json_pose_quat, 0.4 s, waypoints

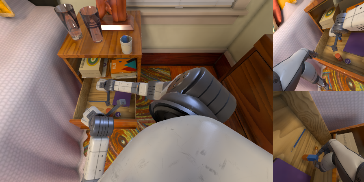R 523 -242 106, 22 -40 -89, 87 49 -1, 7, tips 15 30 124, 16 59 125, 7 44 64, -10 41 57, -21 41 52. L 318 -64 260, 0 0 -100, -100 0 0, 96, tips 15 12 123, 21 -106 124, 4 -106 125, -13 -107 122, -28 -104 102. Head -50 60. Camera 83 -52 799, 32 -39 -86, -77 -64 0
{"right": {"position": [0.523, -0.242, 0.106], "rotation": [0.199, 0.489, 0.841, -0.121], "gripper": 0.007, "thumb": [0.015, 0.030, 0.124], "index": [0.016, 0.059, 0.125], "middle": [0.007, 0.044, 0.064], "ring": [-0.010, 0.041, 0.057], "little": [-0.021, 0.041, 0.052]}, "left": {"position": [0.318, -0.064, 0.260], "rotation": [0.000, 0.707, -0.707, 0.000], "gripper": 0.096, "thumb": [0.015, 0.012, 0.123], "index": [0.021, -0.106, 0.124], "middle": [0.004, -0.106, 0.125], "ring": [-0.013, -0.107, 0.122], "little": [-0.028, -0.104, 0.102]}, "head": [-0.880, 1.040]}

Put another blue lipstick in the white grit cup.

{"right": {"position": [0.502, -0.229, 0.189], "rotation": [0.200, 0.486, 0.842, -0.120], "gripper": 0.000, "thumb": [0.017, 0.044, 0.120], "index": [0.018, 0.046, 0.121], "middle": [0.007, 0.045, 0.063], "ring": [-0.010, 0.043, 0.056], "little": [-0.021, 0.041, 0.051]}, "head": [-0.880, 1.041]}
